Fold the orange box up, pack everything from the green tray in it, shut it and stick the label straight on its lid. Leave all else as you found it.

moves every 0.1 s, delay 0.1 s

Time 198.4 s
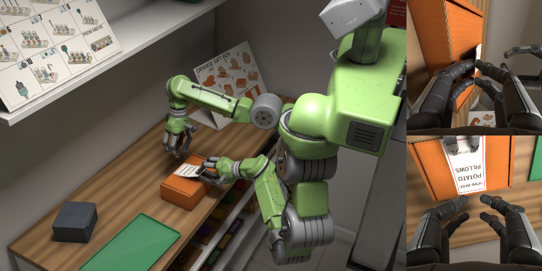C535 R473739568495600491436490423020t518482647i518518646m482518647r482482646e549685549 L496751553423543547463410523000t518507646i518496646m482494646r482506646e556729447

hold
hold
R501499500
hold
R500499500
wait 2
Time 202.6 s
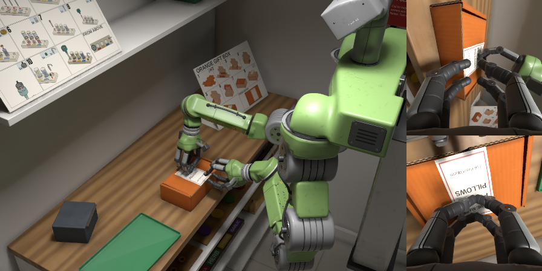C535 R482754563488598486432482429000t518498644i518507646m482505645r482496645e561698546 L505749546423543547463410523011t518513647i518486646m482487646r482513647e556728441

L513489455i500501500
L511489456
L506493473
L502498491
Rt500520487i500466477m500466477r500531479
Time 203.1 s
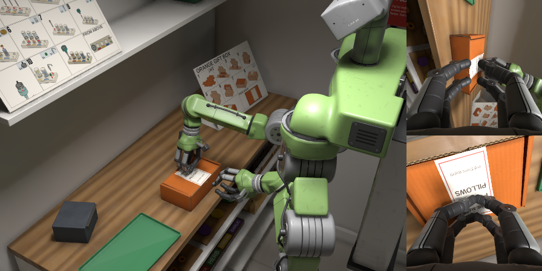C535 R482754563488598487432482429000t518498644i518507646m482505645r482496645e562698546 L511744527424544547463410523010t518513647i518487646m482487646r482513647e555724421

Rt500514492i500475485m500475485r500522487
Rt500507496i500484492m500484492r500513493
Rt500500499i500495497m500494497r500502498
Rt500498500i500498499m500497499r500499500 L499501501
Rt500504497i500490495m500490496r500507497
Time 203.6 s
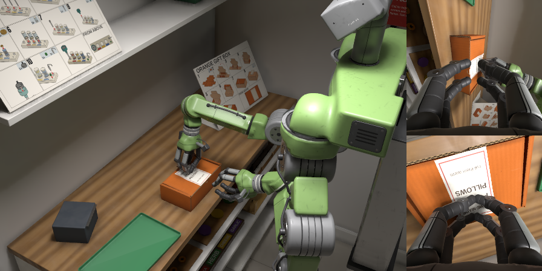C535 R482755563488598486432482429000t518496645i518508646m482505645r482494644e562698546 L511744527423544547463410523010t518513647i518487646m482487646r482513647e555724421

Rt500515492i500474485m500475486r500523488 L499501501
Rt500525483i500461471m500462473r500536475
Rt500526482i500461470m500461471r500537474
Rt500526483m500461472
R504504499t500523486i500464475m500464476r500533478
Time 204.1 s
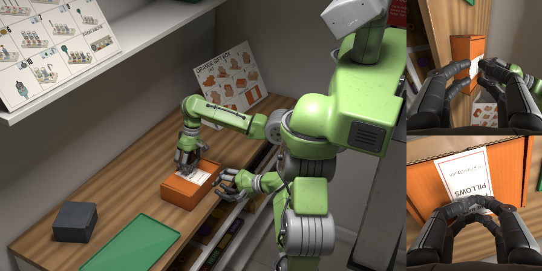C535 R482755563488598486432482429000t518498643i518507645m482505644r482495643e561698546 L511744527423544547463410523010t518513647i518487646m482487646r482513647e555724421

R505495498t500511494i500478487m500479489r500519490
R516491491502500496500t500497501i500496498m500498499r500501500
R533492479508500494500t500493503i500503501m500505502r500495503
R535500476509500494500
R520510486505500496500
